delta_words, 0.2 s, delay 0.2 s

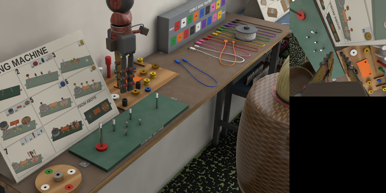R -70 656 1203, 1 100 0, -56 1 83, 29. Base. Camera 761, 0 51 86, 100 0 0

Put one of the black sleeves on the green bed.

R right 6 down 26 away 21 ccw 1 B500500500
